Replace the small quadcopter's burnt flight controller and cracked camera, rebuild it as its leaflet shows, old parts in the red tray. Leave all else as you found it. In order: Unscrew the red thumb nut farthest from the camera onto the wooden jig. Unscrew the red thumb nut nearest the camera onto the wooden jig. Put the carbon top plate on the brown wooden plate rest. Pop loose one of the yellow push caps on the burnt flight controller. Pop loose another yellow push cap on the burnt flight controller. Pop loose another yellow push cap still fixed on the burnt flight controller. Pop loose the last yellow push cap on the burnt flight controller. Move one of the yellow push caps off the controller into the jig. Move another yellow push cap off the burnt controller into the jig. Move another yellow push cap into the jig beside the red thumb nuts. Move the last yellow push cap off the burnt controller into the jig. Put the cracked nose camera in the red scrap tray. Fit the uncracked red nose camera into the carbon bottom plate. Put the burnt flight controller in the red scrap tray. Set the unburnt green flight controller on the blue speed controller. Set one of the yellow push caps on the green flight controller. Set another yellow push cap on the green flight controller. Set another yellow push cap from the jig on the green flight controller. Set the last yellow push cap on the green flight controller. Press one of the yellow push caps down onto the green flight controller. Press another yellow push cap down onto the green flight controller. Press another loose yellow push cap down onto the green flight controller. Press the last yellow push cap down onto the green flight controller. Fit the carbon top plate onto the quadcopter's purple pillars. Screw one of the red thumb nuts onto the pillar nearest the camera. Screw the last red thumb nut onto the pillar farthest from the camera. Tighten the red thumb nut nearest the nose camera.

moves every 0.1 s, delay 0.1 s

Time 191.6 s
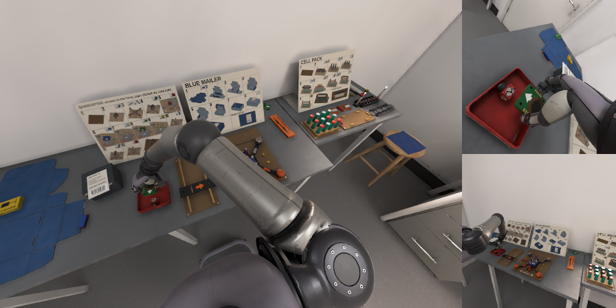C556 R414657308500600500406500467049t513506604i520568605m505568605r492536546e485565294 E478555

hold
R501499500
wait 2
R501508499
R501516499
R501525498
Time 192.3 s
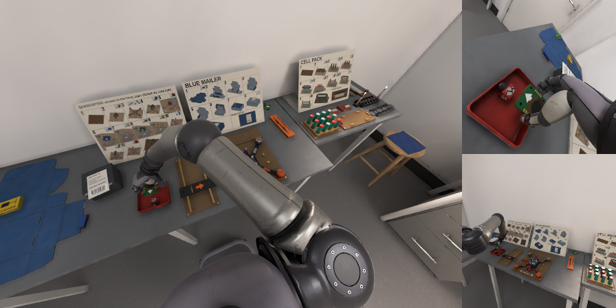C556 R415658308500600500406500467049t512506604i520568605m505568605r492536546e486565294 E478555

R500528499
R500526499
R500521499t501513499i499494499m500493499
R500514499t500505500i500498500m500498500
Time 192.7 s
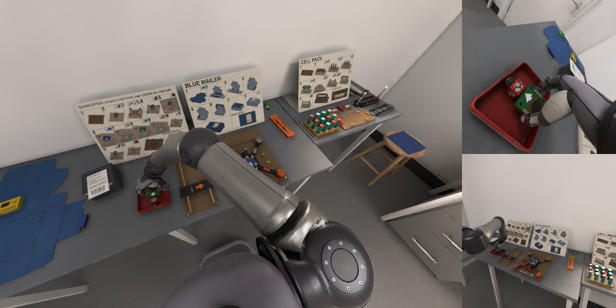C556 R415666308500600500406500467049t512506604i520568605m505568605r492536546e485572294 E478555

Rt500499500i500501500m500501500
Rt500498500i500502500m500502500
Rt500497500i500503500m500503500
Rt500496500i500504500m500505500
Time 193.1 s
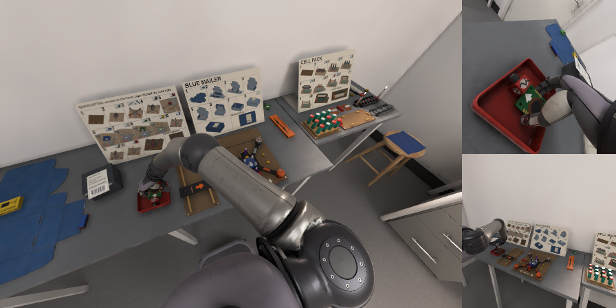C556 R415669308500600500406500467052t512504604i520569605m506569605r492536546e484575294 E478555

Rt500494500i500509500m500511500r500499504
Rt500497500i500507500m500511500r500498506
Rm500510500r500499507
Rt500501500
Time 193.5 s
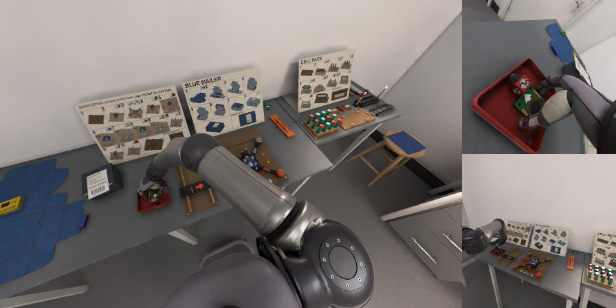C556 R415669308500600500406500467066t512499604i520577605m505578605r492534550e484575294 E478555

Rr500500503
hold
Rm499500500
Rm499500501
Rm500499501
Rm500498501
hold
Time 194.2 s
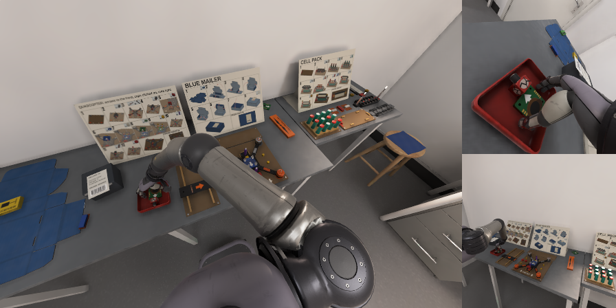C556 R414669308500600500406500467068t512499604i520578605m505582605r492534555e484575294 E478555

R501499499m500497500
R501491499m500497500
R501481500m500496500
R500466500m500498500e503471500
R502455500e506461499
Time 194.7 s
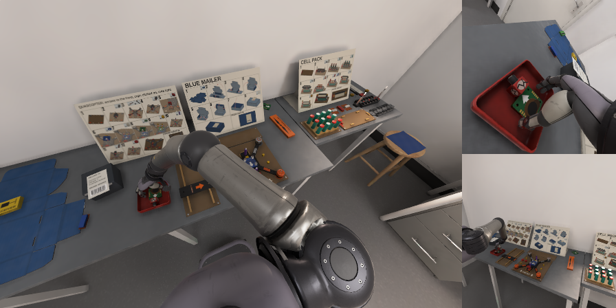C556 R415666308500600500406500467066t512499604i520578605m505578605r492534555e485573294 E478555

R511446506500502500500e513452502
R524446514500505500500i500501500m500502500e523447505
R541458525500509500500e535453514
R556474534500512500500m500501500e544464521
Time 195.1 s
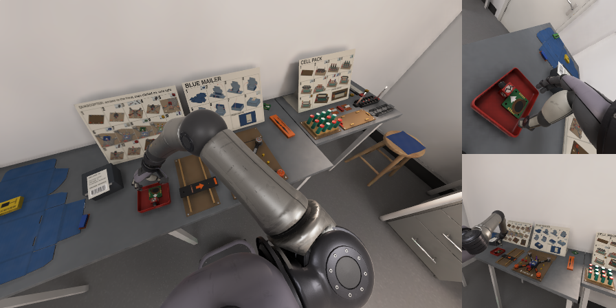C556 R419651311500600501405500470067t512499604i520579605m505579605r492534555e488559295 E478555

R565488539499514500500e551475525
R570495542499514500500e550481523
R571498543499515500500e550485520
R571499543500515499500e550489518
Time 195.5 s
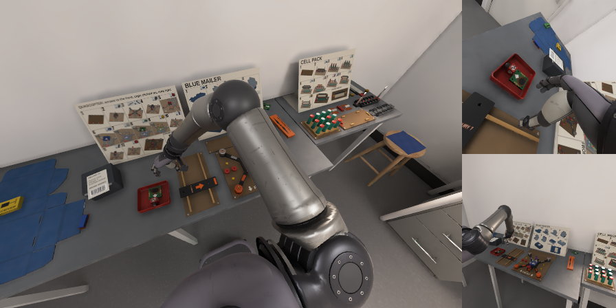C556 R438646323500600500401500484067t512499604i520579605m505580605r492534555e502550302 E478555

R572500543500515499500e550493516
R572499543500515499500e550494513
R572499543500515500500
R571499543500516500500
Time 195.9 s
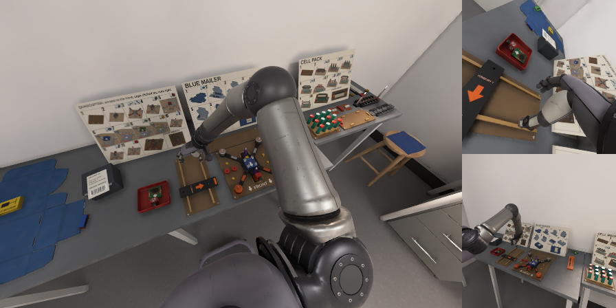C556 R460646337500600500400500500067t512499604i520579605m505580605r492534555e518547307 E478555

R571499544500516500500
R571499544500515499500e539502504
R571500544500515499500
R571500543500515499500
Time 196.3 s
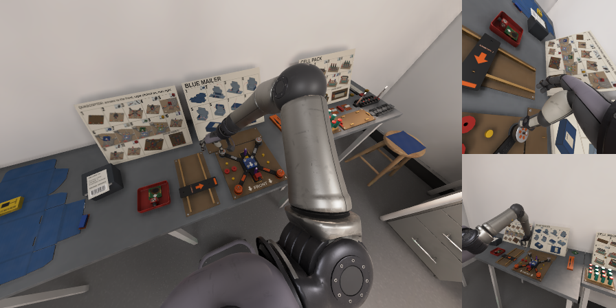C556 R482646351500600500401500517067t512499604i520579605m505580605r492534555e531546310 E478555

R569500542500515500500
R566499540500514500500
R560499536500513500500e521511502
R552499531501512499500e519511502
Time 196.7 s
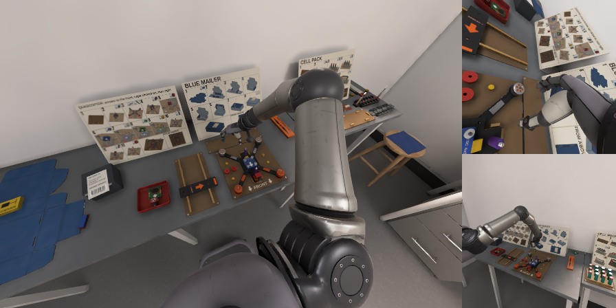C556 R503646364499600500405500532067t512499604i520579605m505580605r492534555e541549311 E478555

R542499525501509499500
R532499519501507499500
R520499512
hold
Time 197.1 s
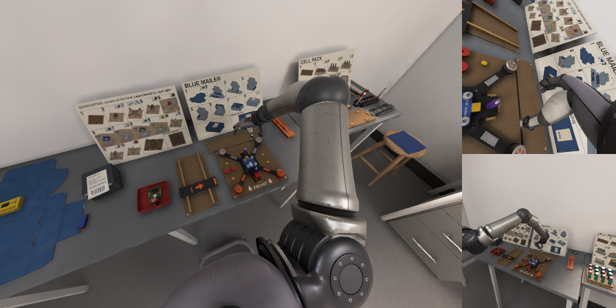C556 R516646373500600500409500541067t512499604i520579605m505580605r492534555e545552311 E478555

R504499502500501500500
hold
R500499499
hold
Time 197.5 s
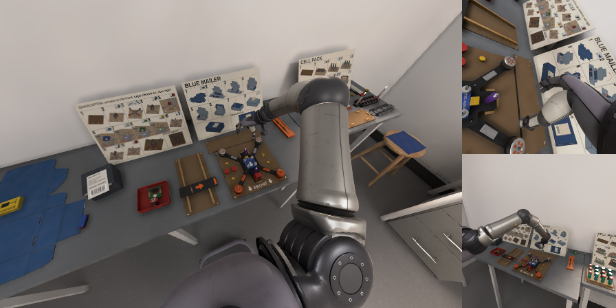C556 R518646374500600500409500542067t512499604i520579605m505580605r492534555e546553312 E478555

hold
hold
R498498499
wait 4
B500497500
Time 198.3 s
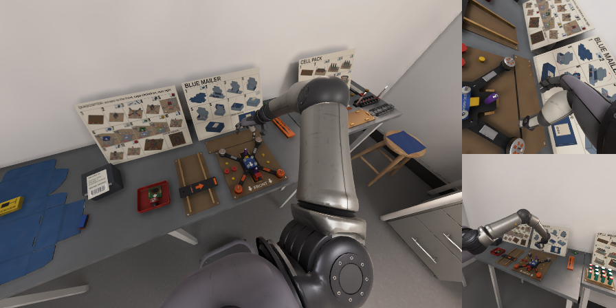C556 R518646374500600500409500543067t512499604i520579605m505580605r492534555e546553312 E478555

B500489500
R500499499 B499477499
B498464499
B498453499
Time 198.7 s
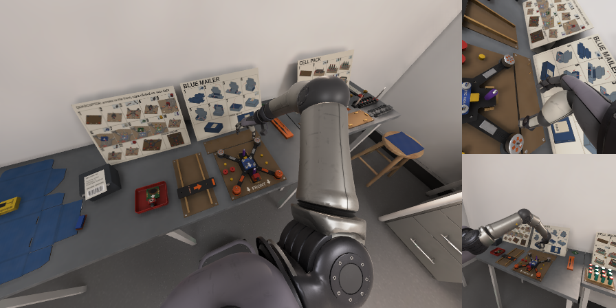C556 R519646374501600500409500543067t512499604i520579605m505580605r492534555e548553312 E478555

B498444499
B498439498
B497435498
B497434498
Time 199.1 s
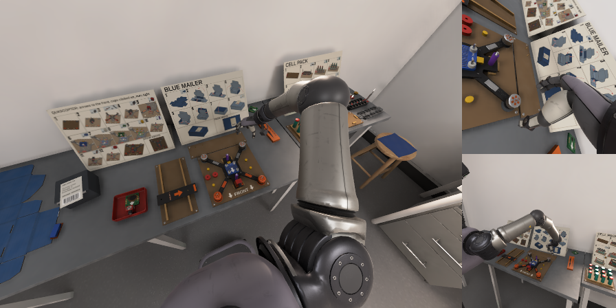C556 R518646374500600500409500543067t512499604i520579605m505580605r492534555e546553312 E478555

B497436498
B498441498
B498447499
B498456499
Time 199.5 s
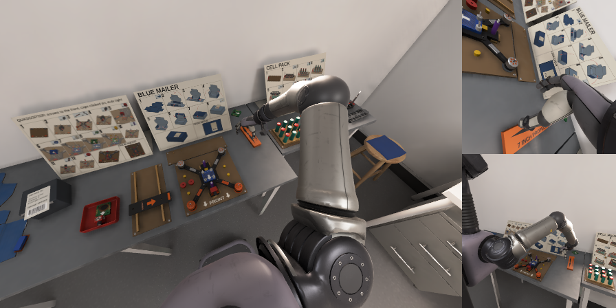C556 R518646374500600500409500543067t512499604i520579605m505580605r492534555e545553311 E478555

B499466499
B499479499
B500491500
B506499500
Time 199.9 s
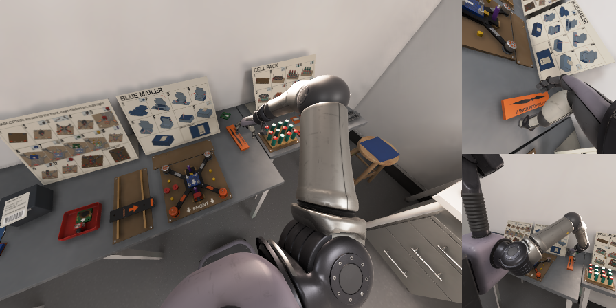C556 R517646373500600500409500542067t512499604i520579605m505580605r492534555e544552311 E478555

B518501500
B531500500
B543500501
B553500501
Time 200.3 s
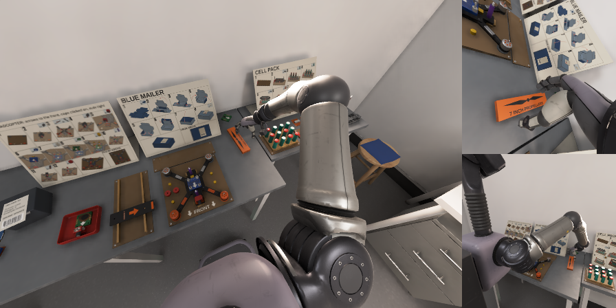C555 R518645374500600501409500542067t512499604i520579605m505580605r492534555e546553314 E478555

B560500500
B564500500
B565500500
B564500501
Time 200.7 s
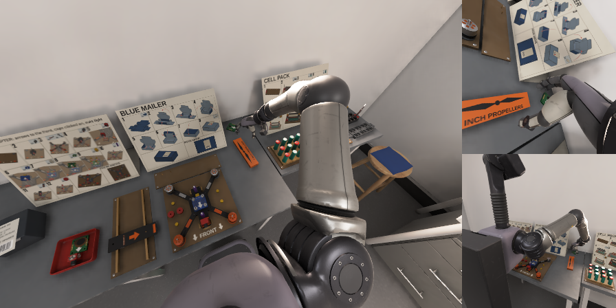C556 R518646374500600500409500543067t512499604i520579605m505580605r492534555e546553312 E478555

B560500501
B553500500
B544500500
B533500500
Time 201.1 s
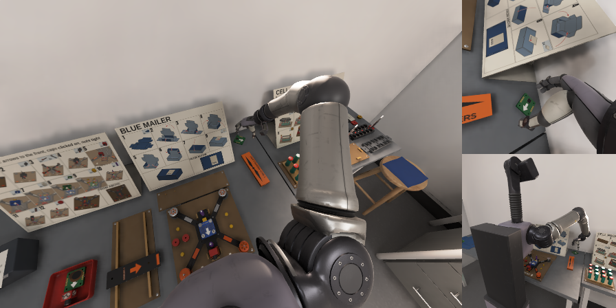C556 R518646373500600500409500542067t512499604i520579605m505580605r492534555e546552310 E478555

B521500500
hold
hold
hold
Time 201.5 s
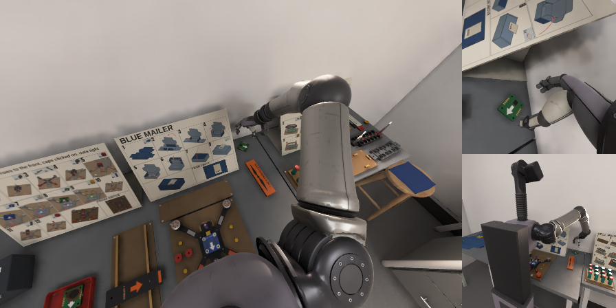C556 R518646373500600500409500542067t512499604i520579605m505580605r492534555e547552310 E478555

hold
hold
hold
hold
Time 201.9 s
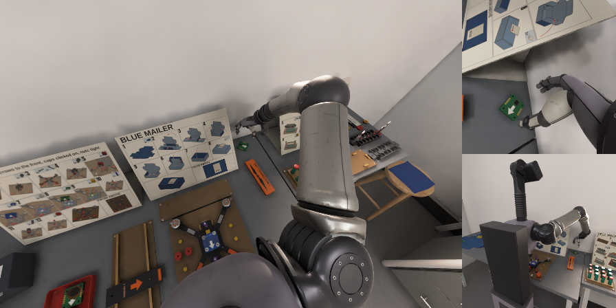C556 R518646374500600500409500542067t512499604i520579605m505580605r492534555e546553312 E478555

hold
R499508499
R497518501500499501500
R496531503
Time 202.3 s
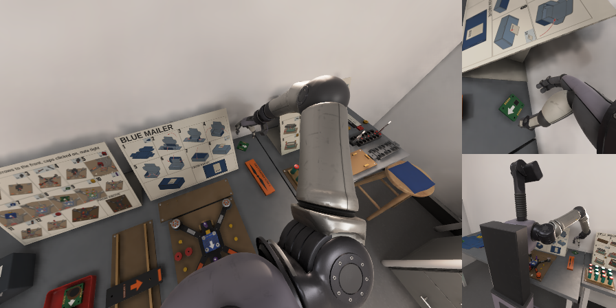C556 R518646374500600500409500542067t512499604i520579605m505580605r492534555e546553312 E478555

R496537503501499501500
R496537503501499501500
R496531502501499501500
R497521501501499501500
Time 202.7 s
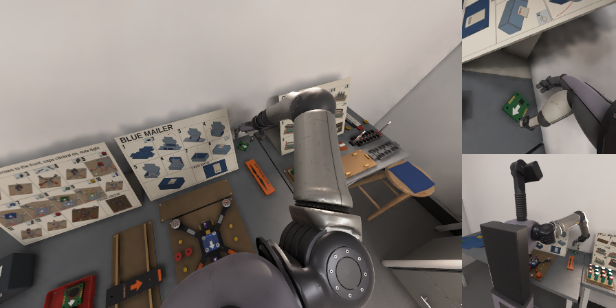C556 R517657375499600500409499541067t512499604i520579605m505580605r492534555e545562314 E478555

hold
hold
hold
hold
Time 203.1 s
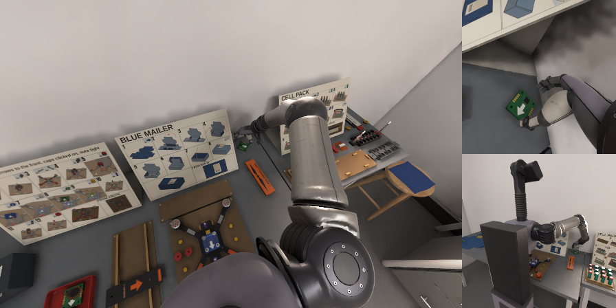C556 R516662375498600501409498541067t512499604i520579605m505580605r492534555e544567315 E478555

hold
R500505499
R499512499
R499519499
R499521500e501522502
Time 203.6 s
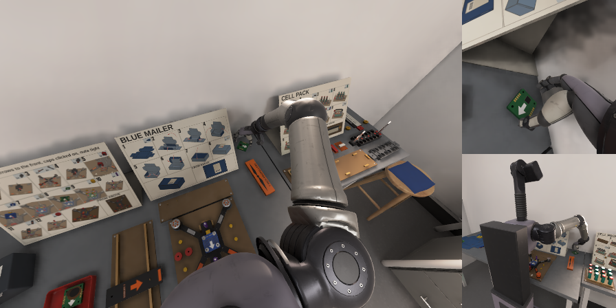C556 R516664375498600501409498541067t512499604i520579605m505580605r492534555e544568316 E478555

R499519499
R500515499t500505500i500495500m500496500
Ri500494500m500495500
Rt500505500i500494500m500495500
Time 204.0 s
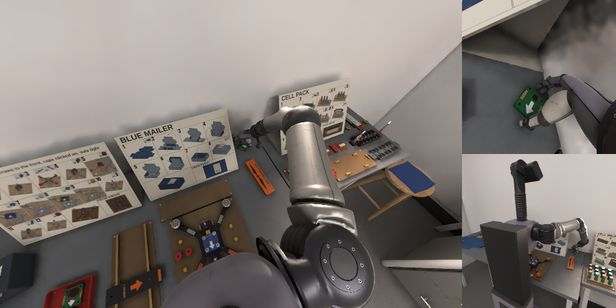C556 R516670375498600501409498541065t512500604i520578605m505579605r492534555e544574316 E478555

Rt500506500i500494500m500495500
R499503499500500501500t501506500i500494500m500495500
Rt501506500i500494500m500495500
Rt501507500i500495500m500495500
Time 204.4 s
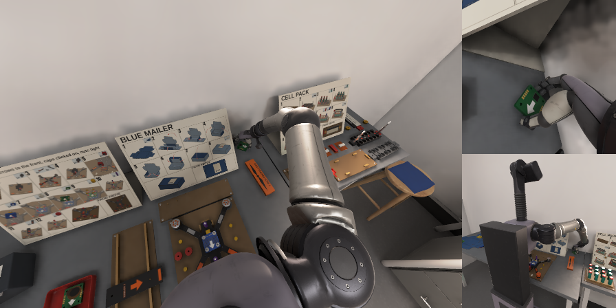C556 R516670376499600501409498541056t512502604i520570605m505572605r492534555e544575317 E478555

Ri500495500m500495500
Rt501503501i499500500m500495500
Rm500495500
R500503499t501504501i500499500m501500500
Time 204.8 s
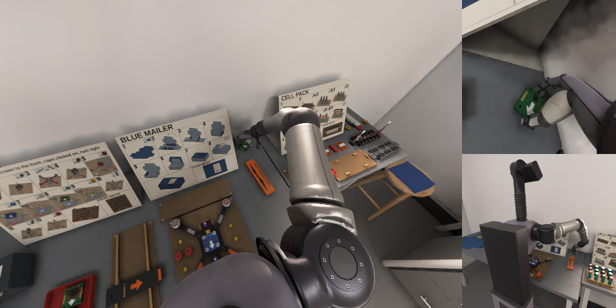C556 R516670376498600501409498541052t512502604i520566605m505567605r492534555e544575317 E478555

Rt501510500i500496500m500498499
Rt501515500i500494500m500496499r500500497
Rt501517499i499493499m500494498
Rm500494499
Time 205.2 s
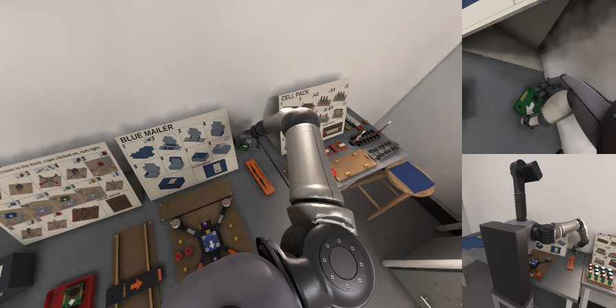C556 R516670376498600501409498541050t512503604i520566605m505567605r492534553e544575317 E478555

Rr500500498
Rr500500498
Rr500500498
hold
Rr500501498
hold
R499502499
R499496499r500501498
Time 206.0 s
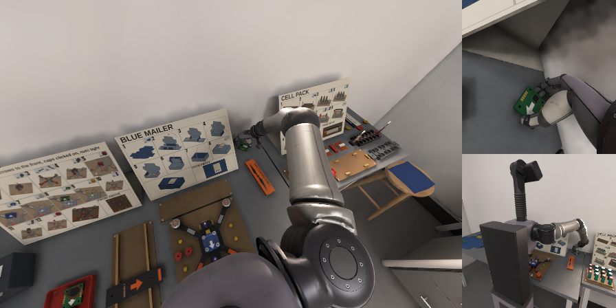C556 R516670376498600501409498541049t512503604i520565605m505566605r492535549e544575317 E478555

R499487498
R501474493500503500500
R503464484500506500500
R508460469500513499500
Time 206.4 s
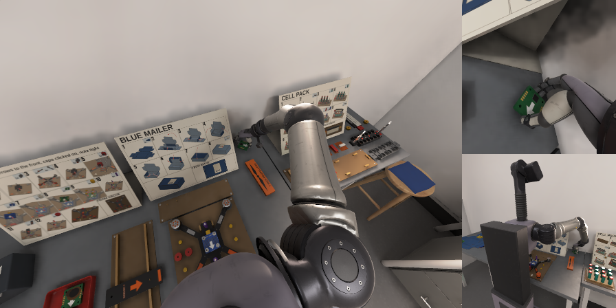C556 R516666374498600501409498542049t512504604i520566605m505566605r492536547e545572315 E478555

R512463453500519499500
R512467442499528499500
R508472436498534499500e587480454
R501477438497538500500e592512451
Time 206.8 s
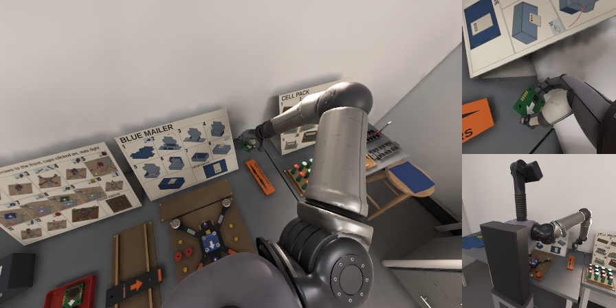C556 R521655362499600502421498561049t512504604i520566605m505566605r492536547e557555309 E478555

R495482446498539500500e578533457
R493486460499535500500e552535469
R494489473500529499500
R497492485501520499500
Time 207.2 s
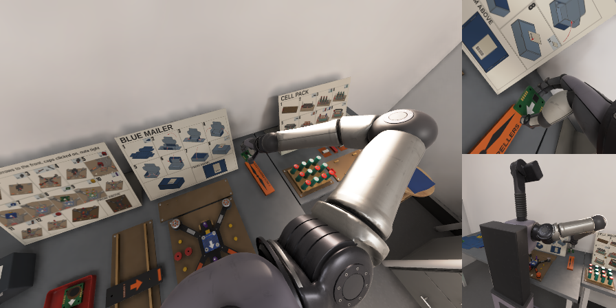C556 R519650346499600500451500587049t512504604i520566605m505566605r492536547e582560297 E478555

R499496492
hold
hold
hold
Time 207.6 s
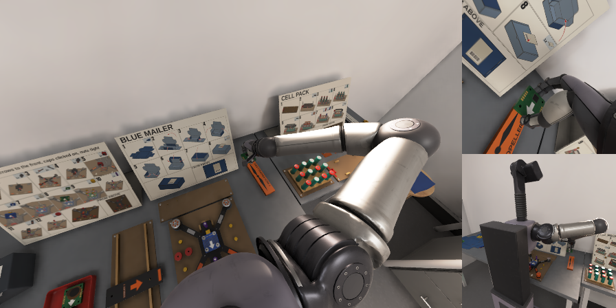C556 R519649344500600500463500593049t512504604i520566605m505566605r492536547e585564294 E478555

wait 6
B498502500
B493507500
B486514500
R498498497500500500500 B479522500
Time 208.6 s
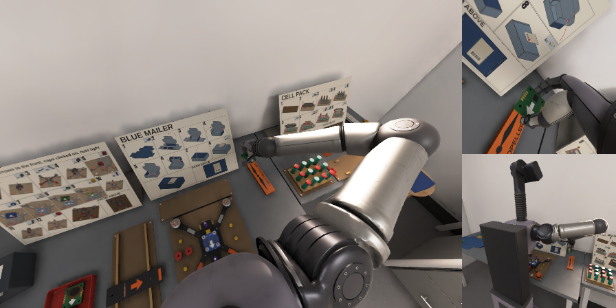C556 R519649343500600500463500593049t512504604i520566605m505566605r492536547e585564293 E478555

B472529500
B465535499
B460540499
B456545500
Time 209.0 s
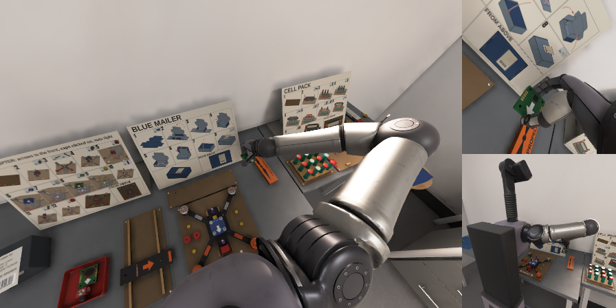C556 R519649343500600500463500593049t512504604i520566605m505566605r492536547e585563293 E478555

B454548500
B452549499
B451550499
B452549500
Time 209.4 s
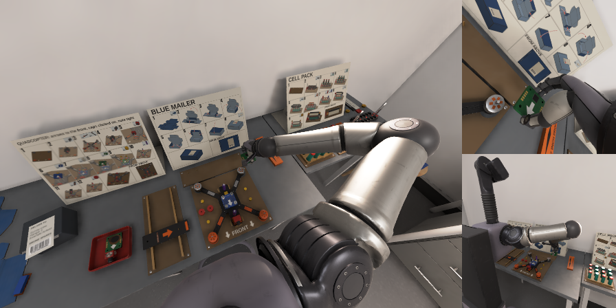C556 R519649344500600500463500593049t512504604i520566605m505566605r492536547e585563294 E478555

B454547500
B457544499
B461540499
B466534500
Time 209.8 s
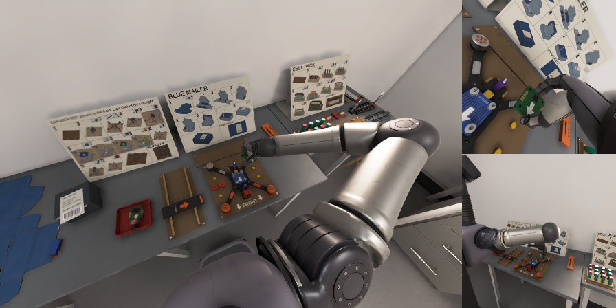C556 R520649344500600500463500593049t512504604i520566605m505566605r492536547e585564295 E478555

B472528500
R500501501 B480521500
B487513500
B494506500
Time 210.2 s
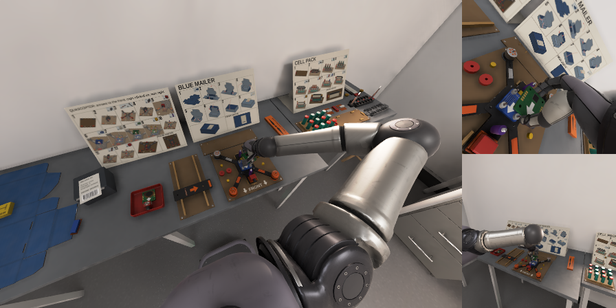C555 R520649344500600500463500593049t512504604i520566605m505566605r492536547e586564295 E478555

hold
hold
hold
hold
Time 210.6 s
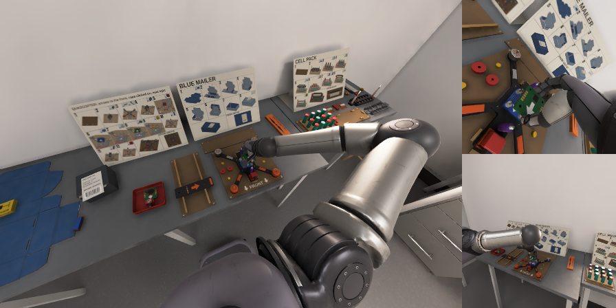C556 R520649344500600500463500593049t512504604i520566605m505566605r492536547e585564294 E478555

hold
hold
hold
R497504504501501500500
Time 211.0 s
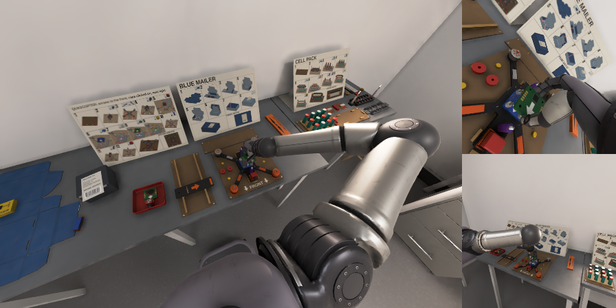C556 R520649344500600500463500593049t512504604i520566605m505566605r492536547e585564294 E478555

R495508507502502500500
R494511508503502500500
R495512507
R497512504
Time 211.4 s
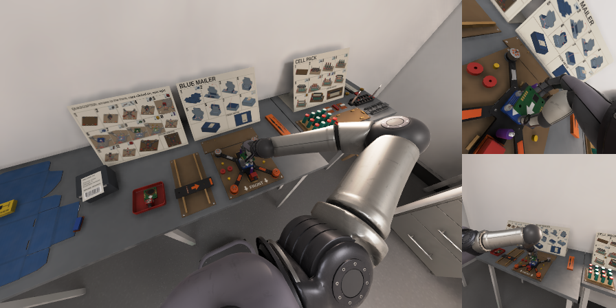C556 R518651346500600502464498593049t512504604i520566605m505566605r492536547e583564296 E478555

R498512501
R499511500
R499510500
R499508500
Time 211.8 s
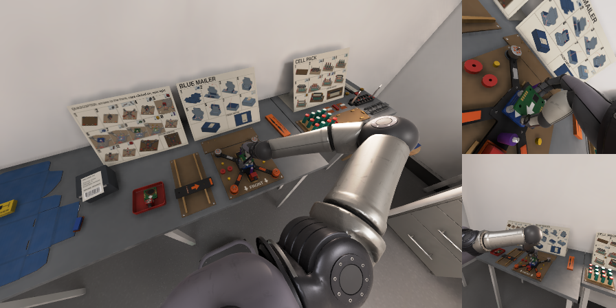C556 R518655346500600503465497594049t512504604i520566605m505566605r492536547e581566298 E478555

R499507499
R499506499
R499505499
hold
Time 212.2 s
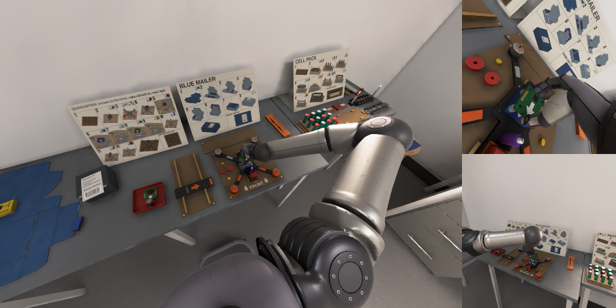C556 R518658346500600503465497594049t512504604i520566605m505566605r492536547e581567299 E478555

R500502499
hold
hold
hold
R499501500
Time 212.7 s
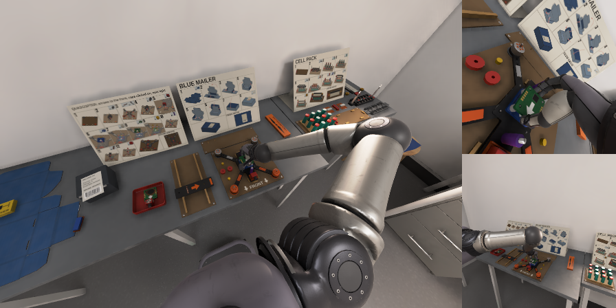C556 R518659346500600503465497594049t512504604i520566605m505566605r492536547e580568300 E478555

R499503500
R499504500
R499504499t501512500i500495500m499496499
R500503498t500504500i500498500m500499500
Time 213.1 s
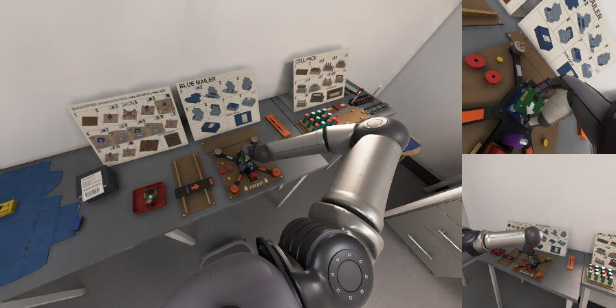C556 R518660347500600503465497594049t512504604i520566605m505566605r492536547e580568300 E478555

R500501497t500499500i500501500m500501500
R500500496t500498500i500502500m500502500
R501500496t500497500i500503500m500503500
Rt500496500i500503500m500503500
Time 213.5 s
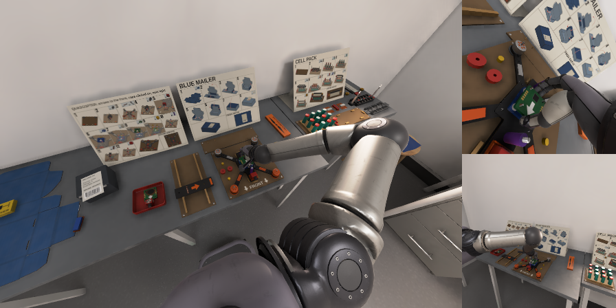C556 R518660346500600503465497594054t512502604i520568605m505569605r492536547e580569300 E478555

R500498497t500499500
R500490498t500501500
R500480499500502500500
R502471500500508500500
